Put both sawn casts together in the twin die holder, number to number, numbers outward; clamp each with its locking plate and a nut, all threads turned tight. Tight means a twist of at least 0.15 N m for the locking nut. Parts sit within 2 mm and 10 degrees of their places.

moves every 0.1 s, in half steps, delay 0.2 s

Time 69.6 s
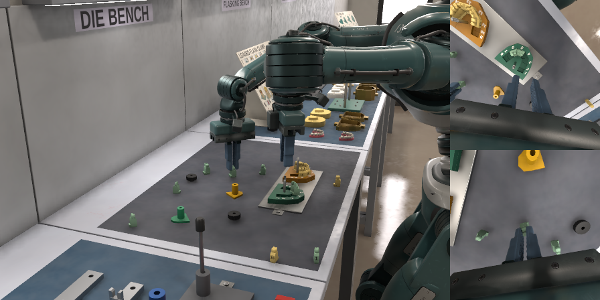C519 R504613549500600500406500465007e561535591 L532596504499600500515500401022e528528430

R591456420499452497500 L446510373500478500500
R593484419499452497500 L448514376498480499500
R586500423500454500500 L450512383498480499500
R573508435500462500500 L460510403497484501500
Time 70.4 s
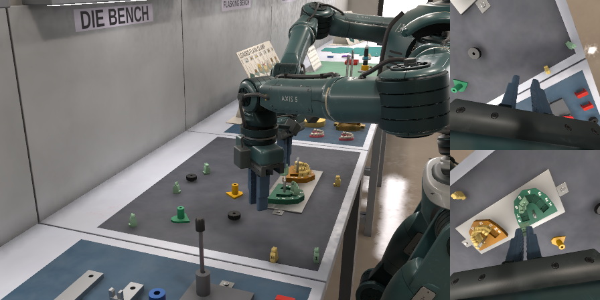C519 R535603522500600501439501421007e561523587 L514600456500600500541500409022e560534398

hold
hold
hold
R498508499
R497518501499500502500
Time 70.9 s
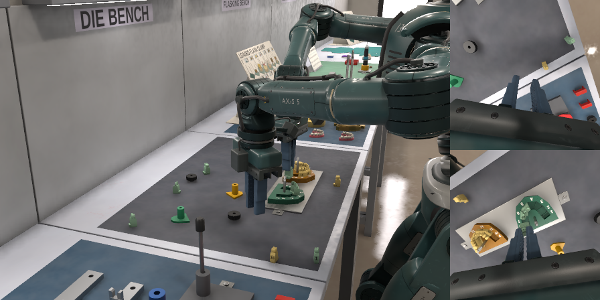C519 R536604521501600500441501419007e561523586 L513600454500600500541500409022e561534398

R500526500
R500526500
R501522498
R503518499
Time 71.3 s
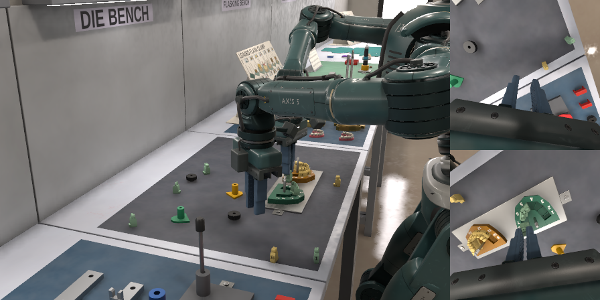C519 R536607521500600500441500419007e560525586 L513600454500600500541500409022e561534398

R503512499
R503510499
R500508500
R500506500
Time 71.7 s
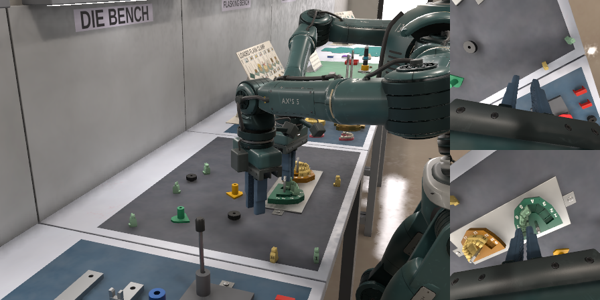C519 R536611521500600500441500419007e560527585 L513600454500600500541500409022e561534398

R500504500
R500504500
R500504500
hold
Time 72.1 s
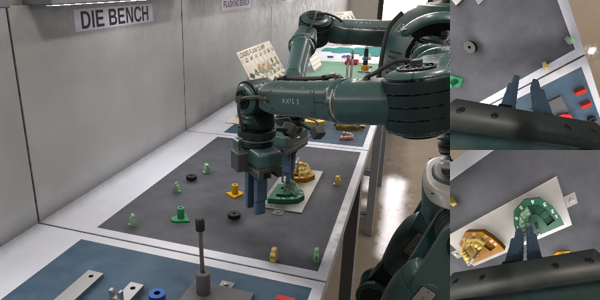C519 R536612521500600500441500419007e560528585 L513600454500600500541500409022e561534398

hold
hold
R500500500500500500510 L497490503500502500500
R500500500500500500506 L493484510500510500500
L479482533500530500500
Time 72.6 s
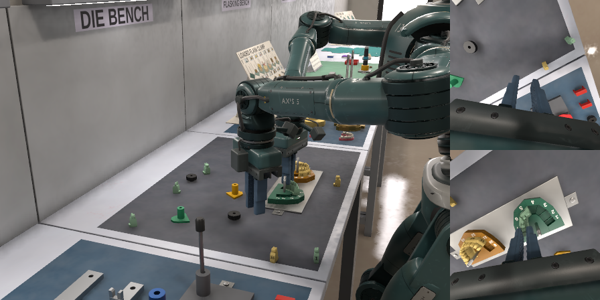C519 R536613521500600500441500419007e560528585 L513600454500600500541500409022e561534398

R500498500 L465488556500552500500
R500486500 L450496583500576500500e415482561
R500470500 L439508598500594500500e405480579
R500456500 L435516605500602500500
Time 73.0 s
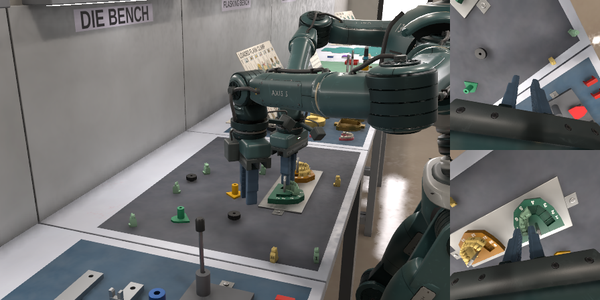C519 R537613521500600500441500419013e560528585 L509597460500600500522500402022e554533402

R499450502500502500509e506468508 L435522605500602500500
R496462513500512500500e506468513 L436524608500602500500
R491482529500528500500 L436526608499602502500
R482496557501556498500 L434528607499602502500
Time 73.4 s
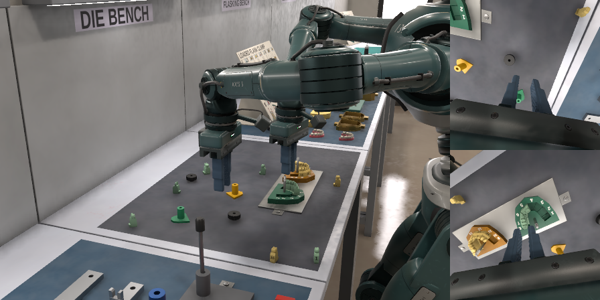C519 R537604521500600500441500419017e561523586 L495600481501600500453500412022e534530420

R474500580501580498500 L434528607502602501500
R469508595500594500500 L435528605502602501500e464522625
R468514599500600500500 L435526603502600501500e477520629
R469528597500598500500 L444524589501586503500
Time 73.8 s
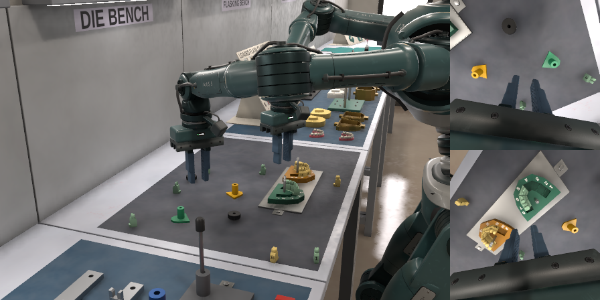C519 R533602531500600500416500446022e563520594 L481605504501600499406501466022e522534444

R471540589502590501500 L456524570501570503500
R480540567503568499500 L473520539499544502500
R486526542500544500500 L486512517499520502500
R494514519500520500500 L495506503
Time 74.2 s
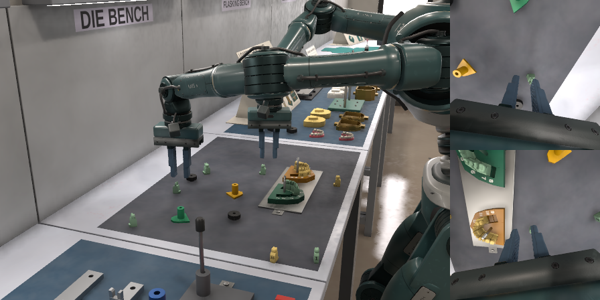C519 R527608551500600500401500513022e567521605 L470611522501600500404501528022e518539469

L498502499
L498500499500500500500
hold
hold
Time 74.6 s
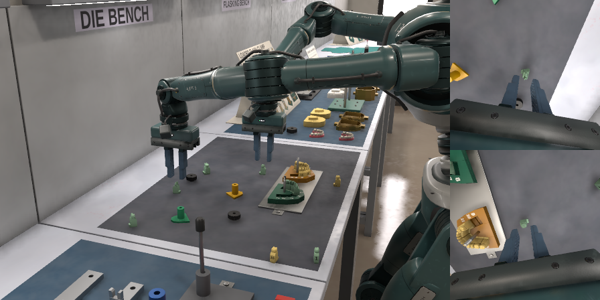C519 R525611557500600500405500533022e567523608 L468612525500600500407500536022e519540473

R500506500 L500506500
R501512498 L500514500500498500500
R502516501500502500500 L500518500
R502516501 L500518500
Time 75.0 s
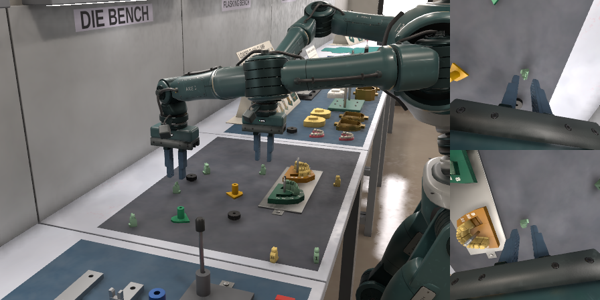C519 R525611557500600500405500532022e567523607 L468613524500600499407501536022e519541473

R500514500 L500514500
R500510500 L500510500
R500506500
hold
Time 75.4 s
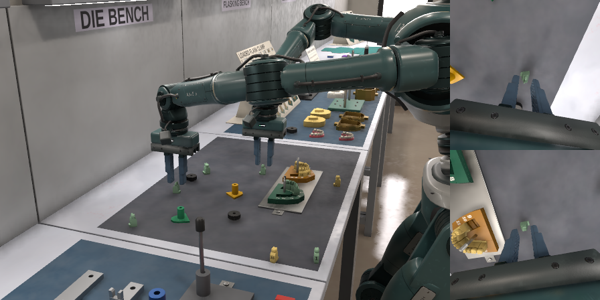C519 R525615557500600500406500533022e567525607 L468616525501600499407501536022e519543474

hold
R500500500500500500478 L500500500500500500478
hold
hold
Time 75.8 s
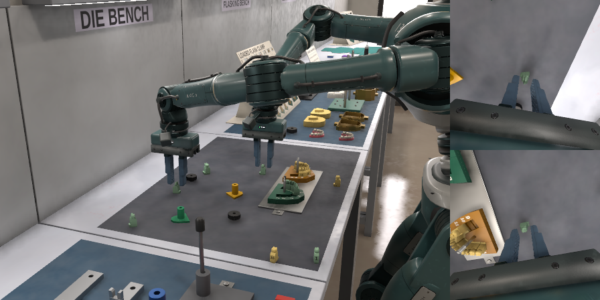C519 R525616557500600500406500533022e567525607 L468617525500600499407501536022e519543474

hold
hold
hold
hold
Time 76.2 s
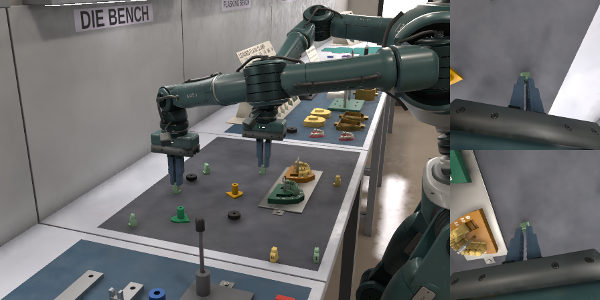C519 R525616557500600500406500533007e567525607 L468617525500600499407501536005e519543474

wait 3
L503486499500496500500
L509466497500490500500
L528434492500468500500
L550412487500442500500e493440437
L571410481501420498500e501434425
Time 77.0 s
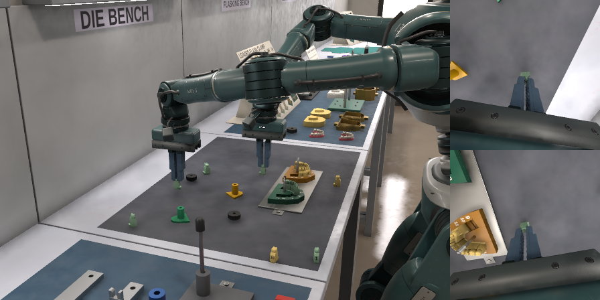C519 R525616557500600500406500533007e567525607 L468614524500600499405500533005e519541472

L585422477501406498500
L591446477501398498500
L594470476499394497500
L596488476499392497500e512478449
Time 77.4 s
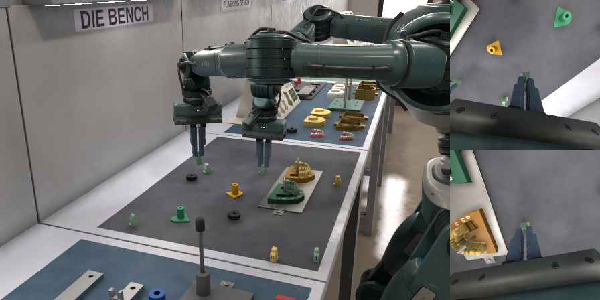C519 R525616557500600500406500533007e567525607 L484595521499600500404499472005e519529458

L596496476501392498500
L596500476501392498500
L597502474501392498500
L594504476499392497500e511492466
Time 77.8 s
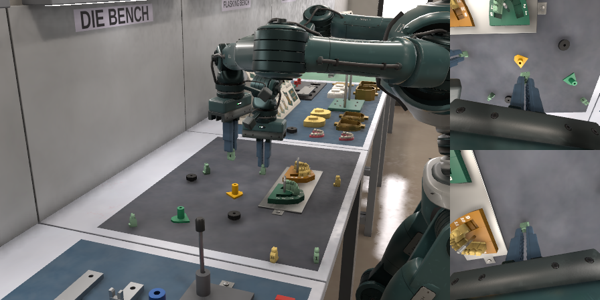C519 R525616557500600500406500533007e567525607 L504592517499600500450500413005e522525446

L594510476501392498500e510492474
L593520478501394498500e508500482
L591534477501396498500e504512487
L578540481501410498500e501518492
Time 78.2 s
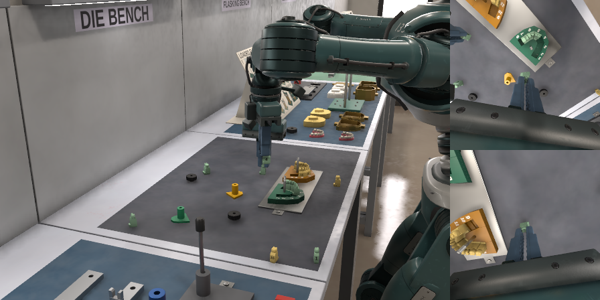C519 R525616557500600500406500533007e567525607 L523593512499600500525501403005e524523439

L555544486500436500500
L532540491498462499500
L514528496
L503516499
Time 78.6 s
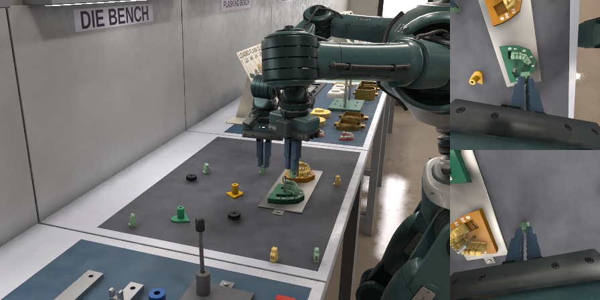C519 R525616557500600500406500533007e567525607 L538602509499600500573501431005e524527437

hold
hold
hold
L499508502500498500500
